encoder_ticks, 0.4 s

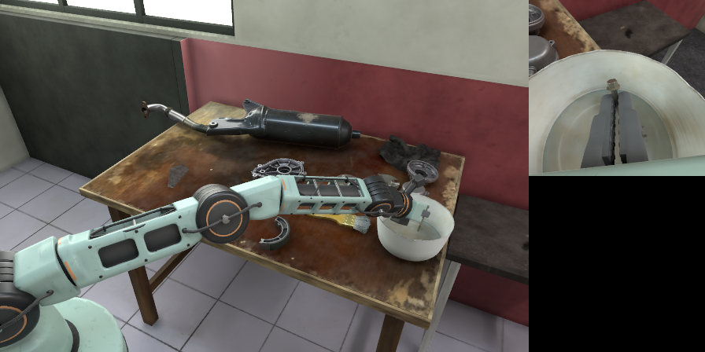R joints 79 80 -25 27 44 19 143, 124 -967 87, 9 -84 -54, -94 -26 24, 4. Torso joints 36. Camera -526 -316 787, 79 -24 -57, -30 -95 -1
2949,2953,1766,2359,2544,2265,3669,4,36

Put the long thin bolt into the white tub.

2953,2987,1764,2333,2545,2253,3676,0,36
